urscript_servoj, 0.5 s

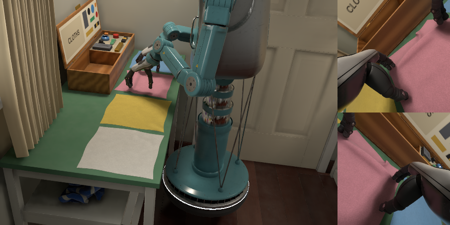R joints 0 14 -36 120 -15 -79 40, 361 -109 751, -4 0 -100, 100 -2 -4, 74, tips 16 2 124, 21 91 125, 4 92 125. L joints 9 18 -48 117 -12 -83 49, 364 81 752, -5 1 -100, -100 3 5, 76, tips 15 -1 125, 21 -92 126, 4 -92 125. Torso joints 301. Base. Camera 88 1511 1493, 8 -85 -52, -99 -14 7
servoj([-0.0037, 0.2393, -0.6280, 2.0990, -0.2677, -1.3803, 0.6962]) # right
rq_move(57) # right
set_thumb([0.016, 0.002, 0.124]) # right
set_index([0.021, 0.091, 0.125]) # right
set_middle([0.004, 0.092, 0.125]) # right
servoj([0.1630, 0.3075, -0.8298, 2.0499, -0.2158, -1.4463, 0.8509]) # left
rq_move(54) # left
set_thumb([0.015, -0.001, 0.125]) # left
set_index([0.021, -0.092, 0.126]) # left
set_middle([0.004, -0.092, 0.125]) # left
set_torso([0.301])
set_base([0.000, 0.000, 0.0000])

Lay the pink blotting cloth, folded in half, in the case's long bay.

servoj([-0.0773, 0.2553, -0.6601, 2.1073, -0.3738, -1.2948, 0.7548]) # right
rq_move(58) # right
set_thumb([0.015, 0.003, 0.125]) # right
servoj([0.1074, 0.3399, -0.8576, 2.0595, -0.2982, -1.3628, 0.8929]) # left
rq_move(53) # left
set_base([0.000, 0.000, 0.0001])
